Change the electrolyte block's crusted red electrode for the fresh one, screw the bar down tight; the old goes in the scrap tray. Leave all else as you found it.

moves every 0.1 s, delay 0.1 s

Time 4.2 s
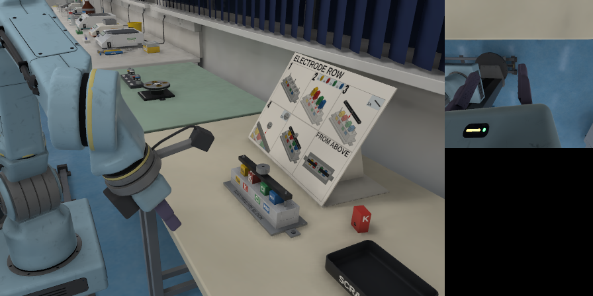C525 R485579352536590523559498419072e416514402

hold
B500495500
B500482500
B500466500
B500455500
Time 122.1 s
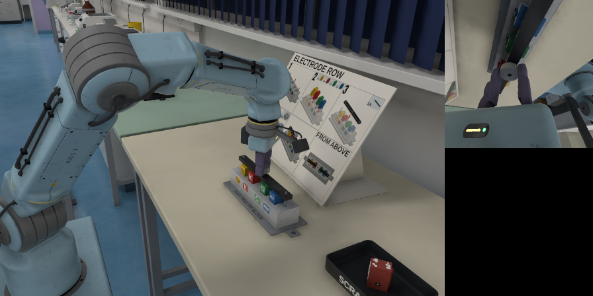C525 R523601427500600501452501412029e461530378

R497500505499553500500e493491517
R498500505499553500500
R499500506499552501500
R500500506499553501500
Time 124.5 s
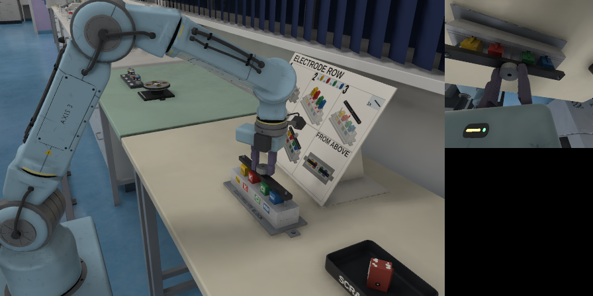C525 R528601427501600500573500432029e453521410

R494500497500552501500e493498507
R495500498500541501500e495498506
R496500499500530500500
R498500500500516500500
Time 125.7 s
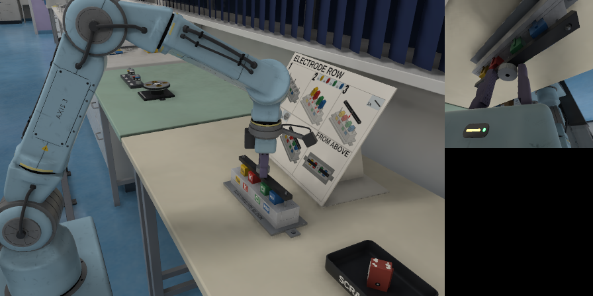C525 R525601426500600500497500400039e450519414

R506500500500462500500
R507500502500453500500
R507500504500448500500
R507501506500448500500
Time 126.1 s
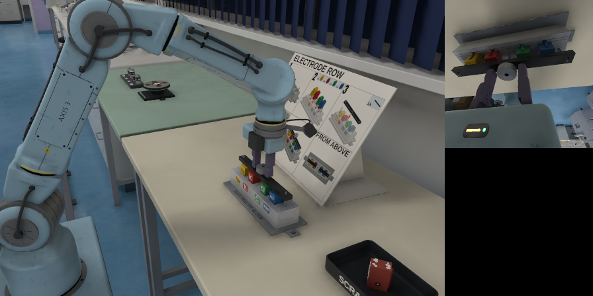C525 R527601426500600500546500411039e452520412

R505500507500448500500e508504491
R503500507500450500500e507504490
R500500505500459500500
R498500505500472500500
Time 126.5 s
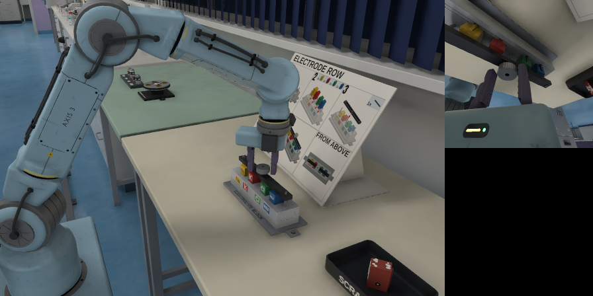C525 R529601429500600500597500476039e455522408

R498500503500486500500
R499500501500496500461
hold
hold
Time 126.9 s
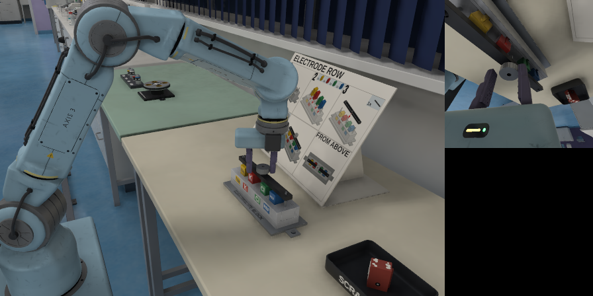C525 R529601429500600500600500494037e455522407

hold
hold
hold
hold
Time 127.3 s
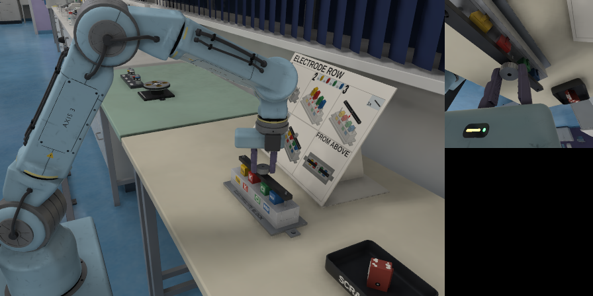C525 R529601430500600500600500494028e455522407

R499500499500510501500
R499500498500521501500
R499500496500532500500
R498500495500541500500
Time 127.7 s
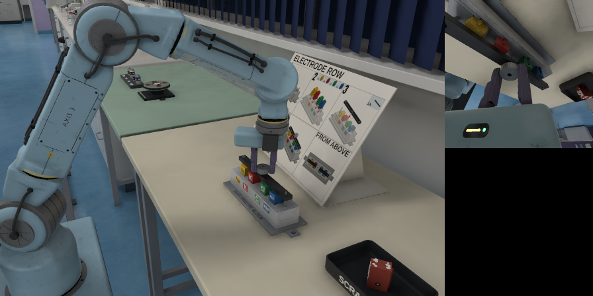C525 R529601429500600500597500475028e455522408

R497500495500545500500
R496500496500545500500
R496500496500545500500
R495500498500545500500e495497504
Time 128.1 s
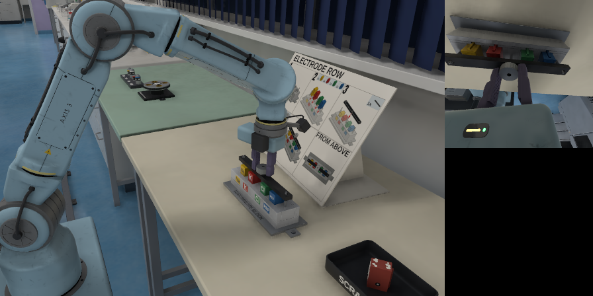C525 R527601427500600500563500422030e453521411

R496500498500535500500
R497500499500524500500
R498500500500513500500
R500500500
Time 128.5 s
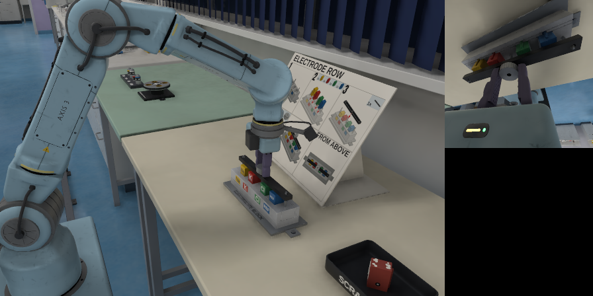C525 R526601426500600500523500403029e451520413

R500500500500502500500
hold
hold
R500500500500501500511
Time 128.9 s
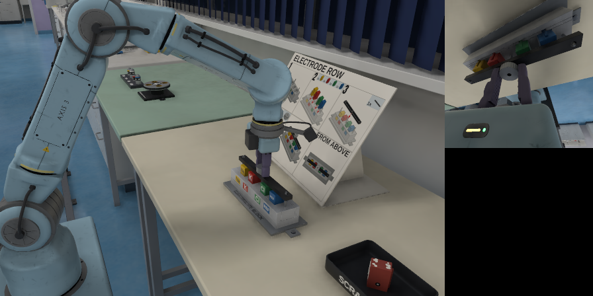C525 R526601426500600500521500402029e451520413

hold
hold
hold
hold
R501497498
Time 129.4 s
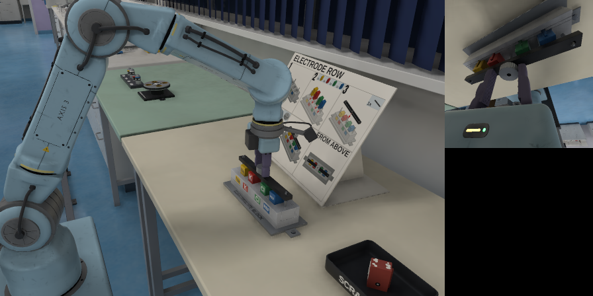C525 R526601426500600500520500402040e451520413

R501492497
R500482498501500497503
R498474500502500492511
R496473501503500483500
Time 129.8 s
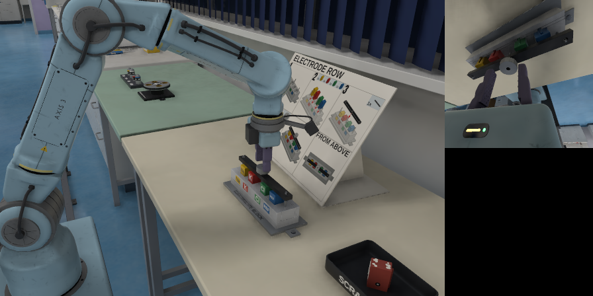C525 R526596426504600501520500402044e449519412

R495478503505500475509
R494482504507500471500
R493486503507500472505
R494489503505500475500
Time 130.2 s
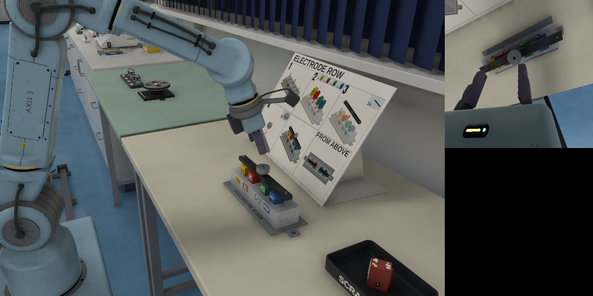C525 R524587427539592508520500402061e431512409

R495491502504500479500
R497494502503500485500
R498496501502500491503
R498498501502499494500
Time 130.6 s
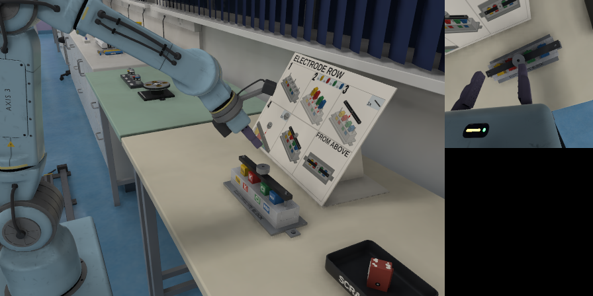C525 R522583428561578512520500402062e418509407

R499498500501500495500
R499499500501500496500
R500499501501500497500
R500499500500500498500
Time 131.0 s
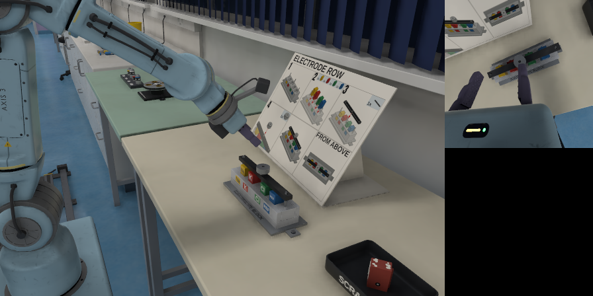C525 R521582428567573514521500402065e415509406

R499499500500500499500
hold
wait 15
R500501500
Re500500504
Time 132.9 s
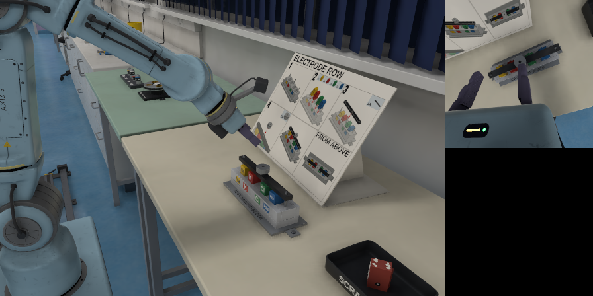C525 R521582428568572515521500402065e415509406

Re500500504
Re499500505
Re499501505
Re499501505
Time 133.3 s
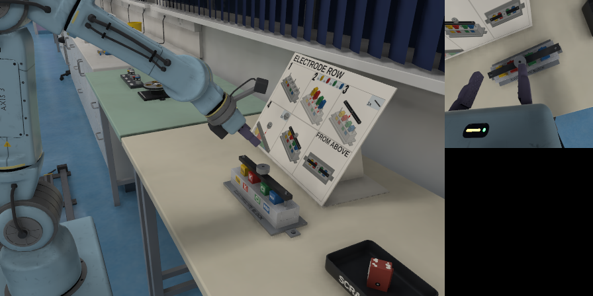C525 R521582428568572515521500402065e415509406

Re499500506
Re499500506
Re499500507
Re499501507
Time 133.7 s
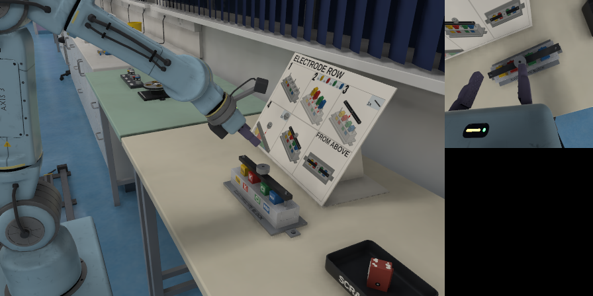C525 R521582428568572514521500402065e415509406

R500500501
hold
Re498501508
hold
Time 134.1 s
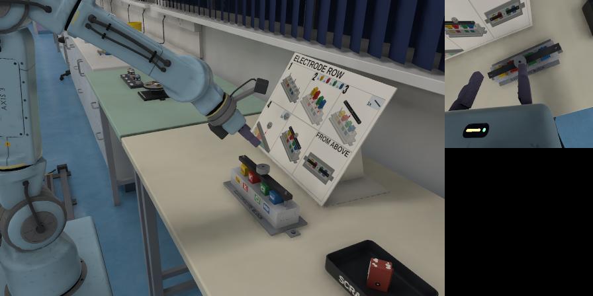C525 R521583428568572514521500402065e415509407

hold
hold
R500498500e497500508
Re498500508
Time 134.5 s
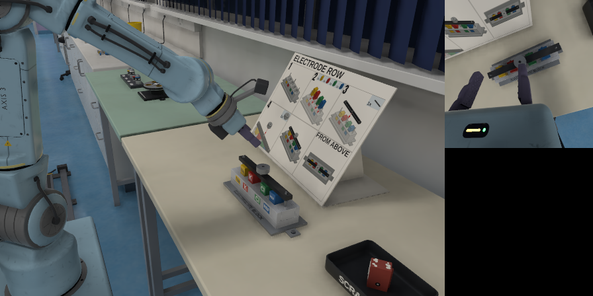C525 R521583428568572514521500402065e415509408

hold
hold
Re499501506
hold
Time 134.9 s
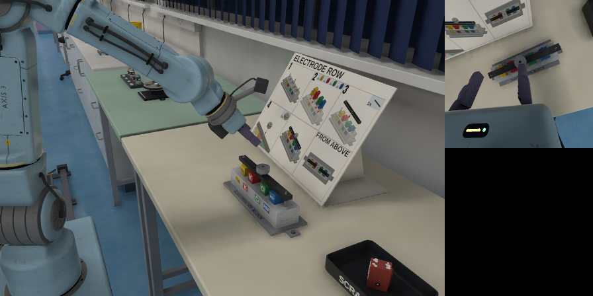C525 R521582428568572514521500402065e414509410

hold
Re499500506
hold
Re499500506
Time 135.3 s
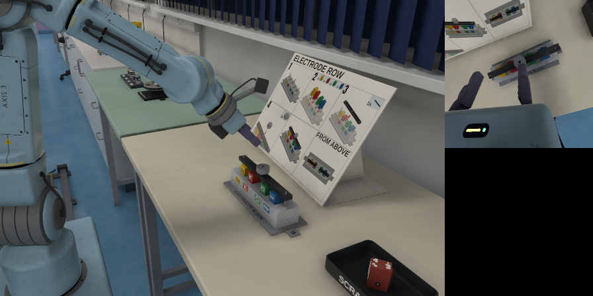C525 R521582428568572514521500402065e414509413

hold
Re499501506
hold
Re499501507
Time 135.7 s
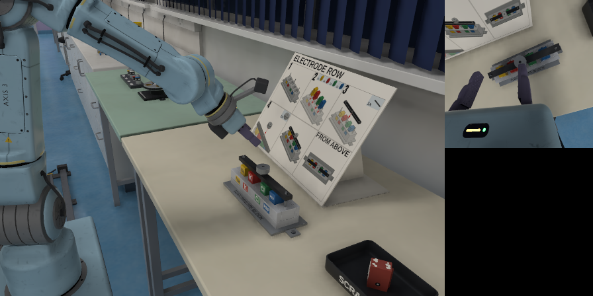C525 R521582428568572514521500402065e413509415

hold
Re499501507
hold
Re500501508
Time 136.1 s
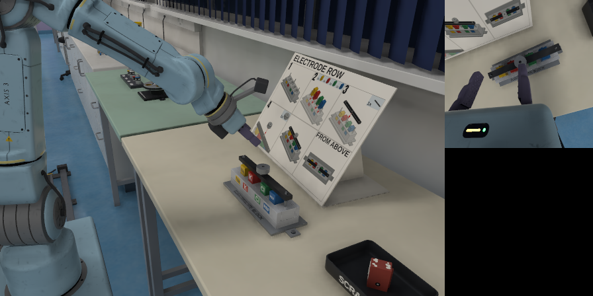C525 R521582428568572514521500402065e413510418

hold
R500500500500500499500
R500499500501500498503
R499498500501500497500
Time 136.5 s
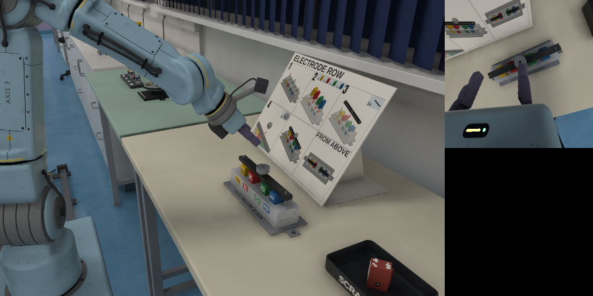C525 R521582428569571514521500402065e413510419

R499499501501500497500
R499499500500500497500
R500499500500500497500
R499499501
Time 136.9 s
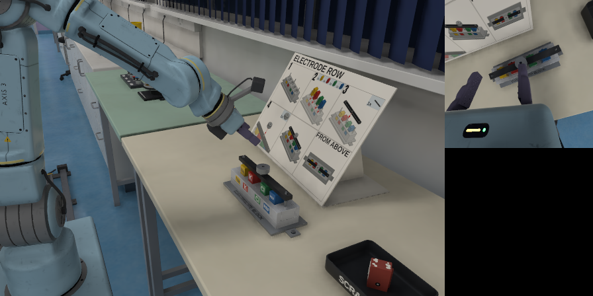C525 R521582428572568515520500402068e412509416

R499499500501500498500
R499499500501500497500
R499499500
R500499501500500498500
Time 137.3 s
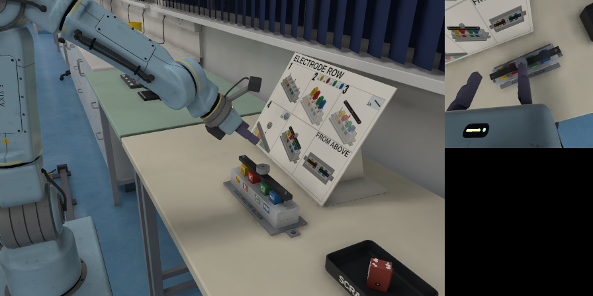C525 R520581428574565516521500402068e411509412

R500499501500500498500
R500500500500500498500
hold
R500500500500500499500
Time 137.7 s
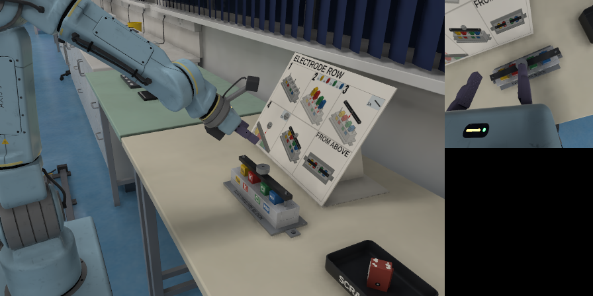C525 R520581429576563516521500402068e411509411

hold
R499499500501500499500
R499499500501500499503
hold
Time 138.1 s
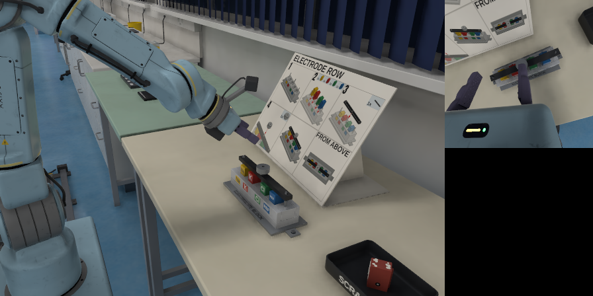C525 R520581428577562516520500402068e411509410

R500500500500500499500
R500500500500500498500
hold
R499499500
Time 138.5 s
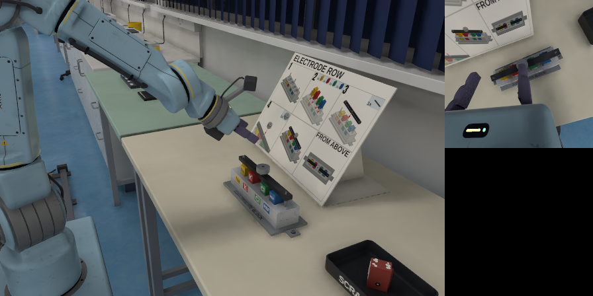C525 R520580429578561516520500402071e411509409

R499499500500500498500
hold
R500500500501500498500
Re499500502
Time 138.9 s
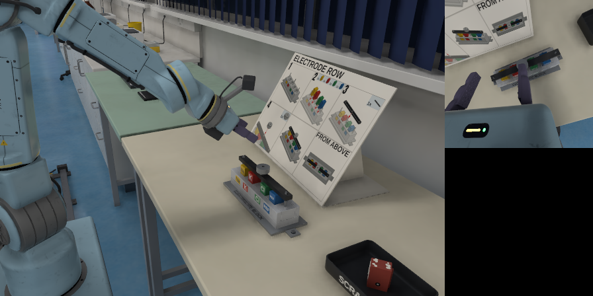C525 R520580429578560516520499402071e410509409

hold
hold
hold
hold
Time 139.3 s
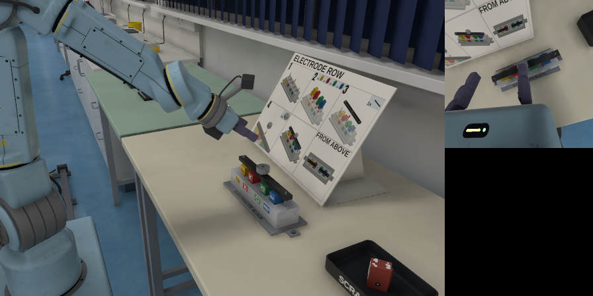C525 R520580429579559517520500402071e410509409

hold
hold
hold
hold
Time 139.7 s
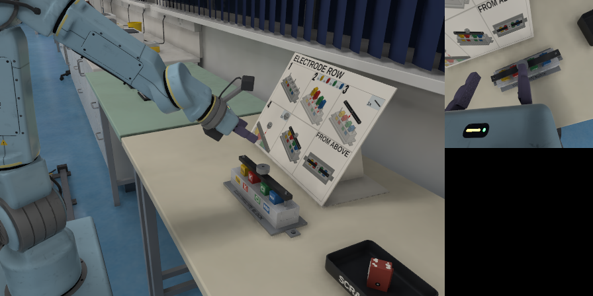C525 R520580429579559516520500402071e410509409

hold
hold
hold
hold
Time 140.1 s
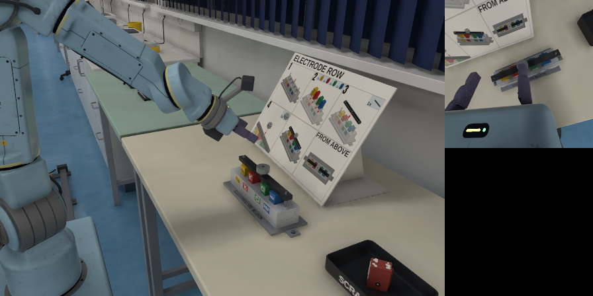C525 R520580429579559516520500402071e410509409

done
